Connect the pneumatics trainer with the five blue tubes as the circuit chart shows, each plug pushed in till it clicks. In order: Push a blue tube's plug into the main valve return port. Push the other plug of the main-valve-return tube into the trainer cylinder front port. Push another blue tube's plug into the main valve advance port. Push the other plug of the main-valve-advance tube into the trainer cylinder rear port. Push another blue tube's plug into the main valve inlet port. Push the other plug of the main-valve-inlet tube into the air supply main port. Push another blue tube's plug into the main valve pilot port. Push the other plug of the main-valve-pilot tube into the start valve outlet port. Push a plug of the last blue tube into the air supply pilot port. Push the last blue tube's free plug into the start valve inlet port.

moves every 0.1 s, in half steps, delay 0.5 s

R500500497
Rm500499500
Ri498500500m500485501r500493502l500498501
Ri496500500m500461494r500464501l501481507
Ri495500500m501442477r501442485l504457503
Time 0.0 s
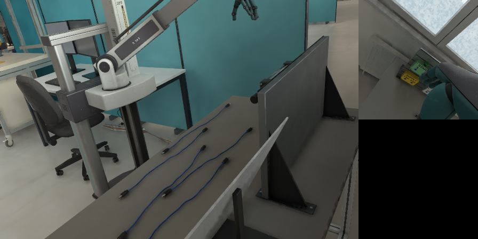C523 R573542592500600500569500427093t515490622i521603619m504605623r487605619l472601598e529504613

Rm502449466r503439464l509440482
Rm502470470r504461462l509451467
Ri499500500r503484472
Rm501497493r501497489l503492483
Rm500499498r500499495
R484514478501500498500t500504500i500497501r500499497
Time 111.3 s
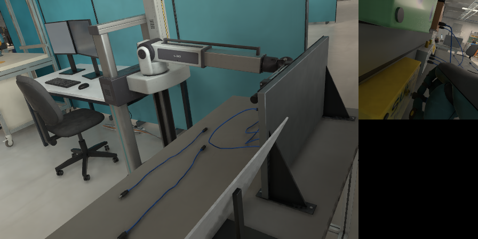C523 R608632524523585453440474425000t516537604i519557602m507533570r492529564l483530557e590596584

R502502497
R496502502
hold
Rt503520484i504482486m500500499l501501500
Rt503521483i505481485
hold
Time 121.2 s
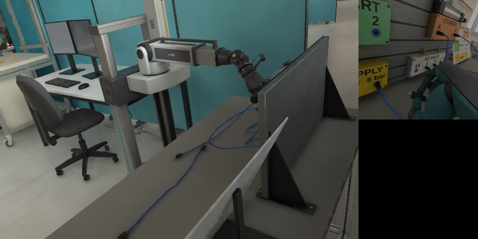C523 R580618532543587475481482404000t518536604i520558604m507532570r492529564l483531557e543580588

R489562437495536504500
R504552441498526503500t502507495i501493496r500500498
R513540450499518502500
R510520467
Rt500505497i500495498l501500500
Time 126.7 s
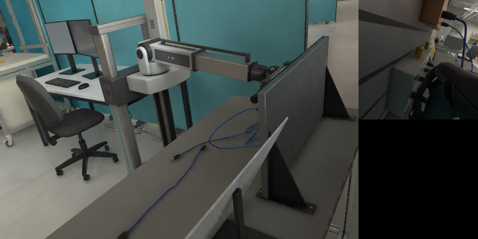C523 R585633495520587456441474424000t517535605i519559604m507533570r493529564l482530557e571595557

R494470518500504500500t501496499i499507501m500500510r499503507l500501506
R481454536500508500500i500501501m499502509r499501507l500501504
R460450553501514498500m499503507r500501506l501501502
R443444560502524497500r500500505l500501502
R432436557502532497500m500501503r500501503l500502505
R430432550504538495500l500501505
R428428546504540495500m500500501
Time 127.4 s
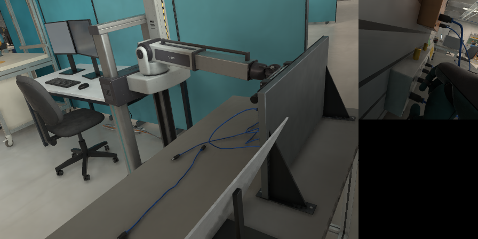C523 R584629497519587455439474425010t517526605i517570605m507533580r492531572l482531564e570590561

R427432538504540495500
R426438529502540497500
R425446514502540497500
R421456499504540495500
R417468481502542494500
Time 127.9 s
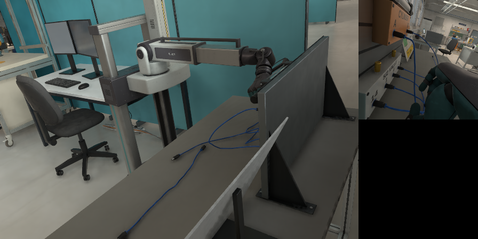C523 R568612512511588453421478442010t518527604i518568606m506536586r491531578l482532570e563574572

R418478463501540496500
R415488447501540496500
R412496437501540496500
R412506434499540494500
R417518441498540496500
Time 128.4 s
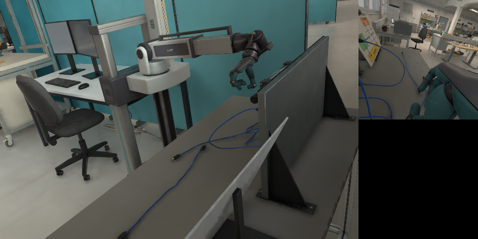C523 R547598517499588453405484473010t518527604i518568606m506536586r491532579l482532570e555562568

R421532449498540496500
R424544458498538496500
R425558467498540496500
R432568477498538496500
R436580482496538495500
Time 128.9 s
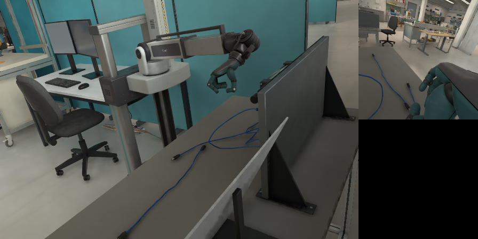C523 R525597504487589455401489508010t518527604i518568606m506536586r491532579l482532570e544560545

R435588487496540495500
R434590488498540496500
R436588489498538496500
R443580490496534495500
R452568491498530496500
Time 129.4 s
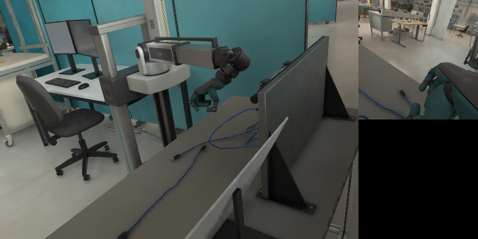C523 R505611495475588460410494542010t518527604i518568606m506536586r491532579l482532570e531573527

R466546495498520499500
R485520496
R497504500
hold
hold
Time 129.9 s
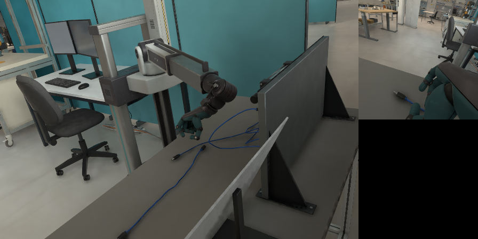C523 R488634493466588467429499570010t518527604i518568606m506536586r491532579l482532570e517591514

hold
hold
R503498500
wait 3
R485514494500502500500
R470530487500504500500
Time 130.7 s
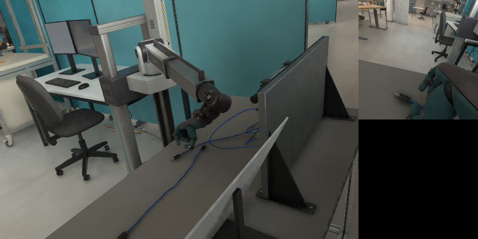C523 R485638492465588469433500575010t518527604i518568606m506536586r491532579l482532570e515593513

R466536485
R475534486500502500500
R484532491
R492528494
R497516498
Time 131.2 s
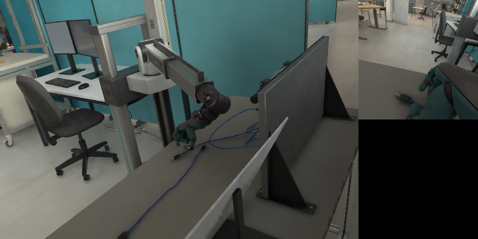C523 R482641491464588469435500576010t518527604i518568606m506536586r491532579l482532570e513596511

hold
hold
Ri499502501
Rt500501500i500499500
R501506498t500505500i500496500
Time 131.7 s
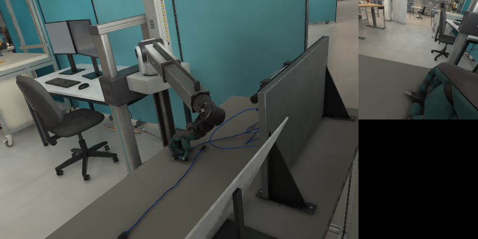C523 R478648489464588470435499576010t518527604i518567605m506536586r491532579l482532570e509602509

hold
Ri500496500
Rt499503500i500496500
Ri500496500
Rt499502501i500496500
Rt499503501i500496500
Rt499503501i500496500
Rt499500500i500499499
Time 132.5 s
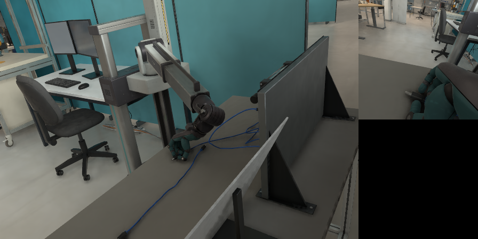C523 R478648489464588470435500576003t518531603i518563604m506536586r491532579l482532570e509602509

R501506498t500503498i501497497m500499498r500499497l500500498
Rt500506497i501494496m500498496r500499496l501499496
Rt500508497i502492496m500498496r500499496
R500496500m500498496r500499496l502499496
R500480500500498500500m500498496r500499496l502500496
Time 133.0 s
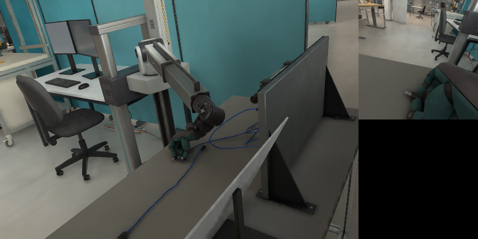C523 R478648489464588470435500576000t518534604i519558604m506536586r491532579l482532570e509602509

R508458503500490500500t499506497i500493496m500499496r500499496l501500496
R526436512500476500500t499503498i499495498m500499496r500499496l501499496
R547430528500466500500t500502498i500496498m501499496r500499496l500499497
R568440546500462500500m500499496r500499496l500500498
R583454559500460500500m500500497r500499496
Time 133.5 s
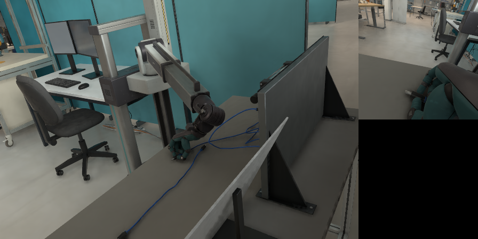C523 R478647489464588469435500576000t519536604i520558604m506533581r492530574l484531564e509601509

R585458566500462500500i501495497m500500498
R584460565500462500500t500503497i501494496m500500497r500500497l500500499
R582462564500462500500t500504497i501493496m500500497r500500497
R582462564500462500500t500505497m500500497r500500497l500500499
R584462565500462500500t500506496i502492495m500500498r500500497
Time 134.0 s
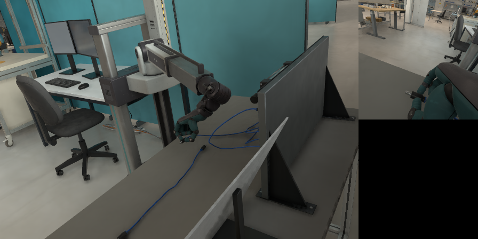C523 R492631498475588461416500554000t518536604i519558604m507532575r492529569l483531559e520587528

R584460565500462500500m500500498
R582460564500462500500r500500497l501500500
R583462562500462500500
R587462557501462498500r500501498
R592462551501460498500
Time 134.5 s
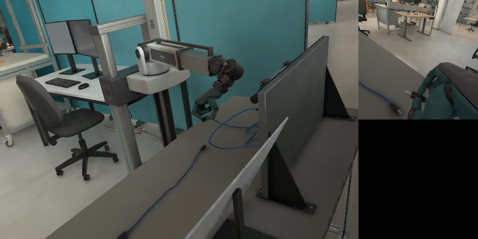C523 R515621515490588454402500522000t518536604i519558604m507532571r492528566l483531557e534578555

R596464542500460500500
R600466533500460500500
R605468523501460498500
R602470517501462498500
R604472511501462498500
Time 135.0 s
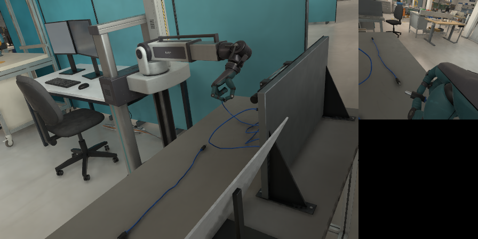C523 R538611530506588453401500487000t518536604i520558603m507532570r492529564l483531557e545570578

R608472506498462499500
R609470504498462499500
R608472503500460497500
R605478496501460498500
R594488485501464498500
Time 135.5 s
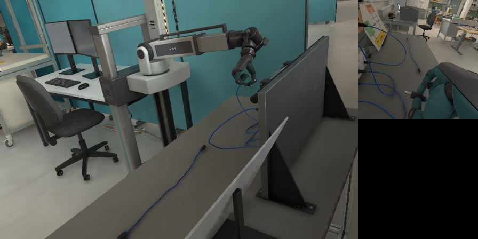C523 R566602537521589459411500454000t518536604i520558603m507532570r492529564l483531557e559562589

R570504467500474497500
R540514460500484497500
R516510472
hold
Ri500494497
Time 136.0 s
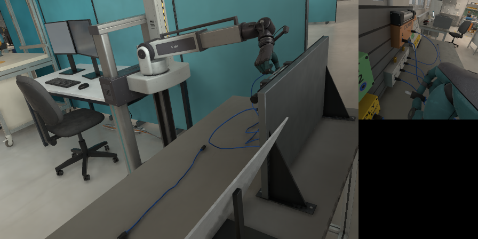C523 R594596537534589468432499426000t518536604i520558603m507532570r492529564l483531557e573557590

Rt500503497i500496498
Rt500502498i500497499m500500501
Rm500500502r499500499l500500502
R496502495m500500503r499500500l500500503
hold
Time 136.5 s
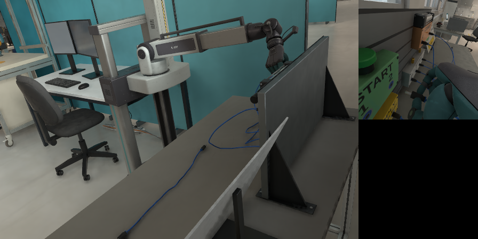C523 R599598532537588471438500422000t518536604i520558603m507532570r492529564l483531557e576558585

hold
hold
R512498487
R525498476
R530500473
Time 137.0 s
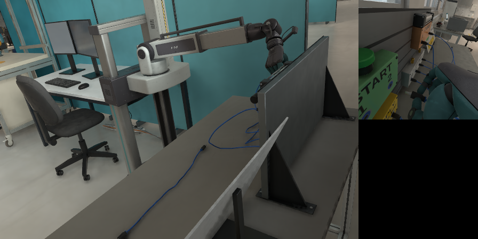C523 R599598532537588471438500422000t518536604i519559604m507532572r492529566l483531558e575559585

R528500476
R522498481
R511498488
R505500494
hold
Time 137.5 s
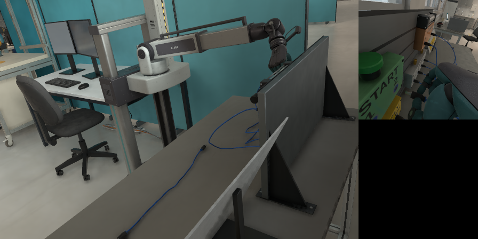C523 R603598528537588471437500422000t518536604i519559604m507532573r492529566l483531558e580558581

Rt500502498i501495497
Rt500503497i501494496m500500499r500501498l501500500
Rt500506496i501491495l501500501
Rt501512492i503486491m500501501r500500499l501500502
R502500497t502518488i504482487m500501500r500500499l501500501
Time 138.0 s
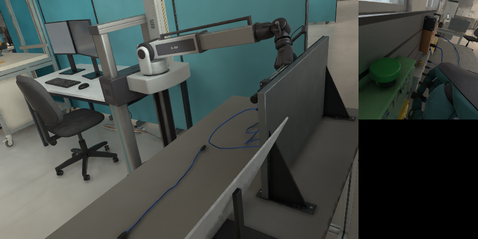C523 R606598526537588471437500422000t518536604i519559604m507532573r492529566l483531558e583558579

R504500495t501514491i503486491m500500498r500500497l501500499
R505500494t501511492i502490494m500500497
R506500492t502514490i503488492
R508500493t503516488i503485490
R508500493t503518486i503483488
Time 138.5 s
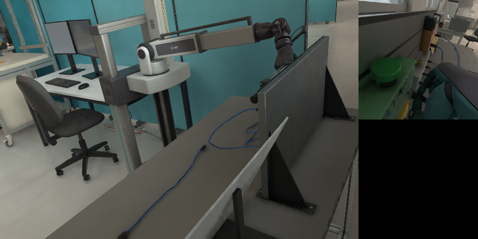C523 R606598526537588471437500422000t518536604i519557603m507533573r492529566l483530558e583558579

R507500490t503520484i504482486
R510502490t504522482i505480484
R511502488
R514502488
R514502488
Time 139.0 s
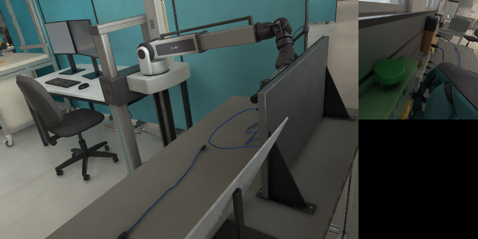C523 R607598525537588471437500422000t517537604i519557603m507533570r492529564l483531557e584558578

R511502488
hold
hold
R502502497
R497502500
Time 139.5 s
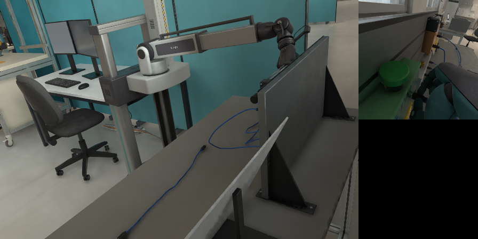C523 R609597524537588471437500422000t516537604i519557603m507533570r492529564l483531557e586558577

R497502500
hold
R498500499
hold
hold
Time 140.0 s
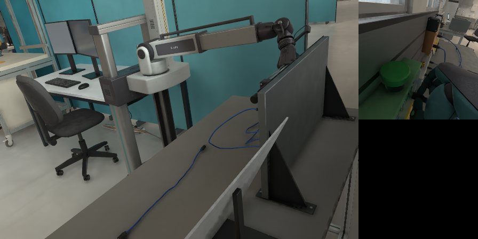C523 R608598524537588470438500422000t517537605i519557603m507533570r492529564l483531557e585558577

hold
hold
R497500500
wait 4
Rt503522483
R498498499t501511493i502490493r500500499
